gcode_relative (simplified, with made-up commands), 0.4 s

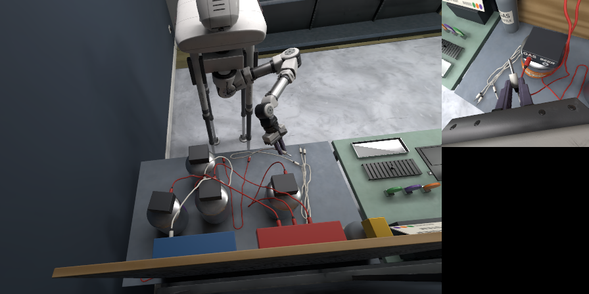R 647 231 1036, 49 36 -79, 60 -80 1, 15. Base. Camera 1148 -26 1910, -54 -3 -84, 8 99 -9

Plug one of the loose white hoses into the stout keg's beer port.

G91 G1 X19.9 Y-112.5 Z0.2 A-1.0 B0.9 C-6.2 S0.3
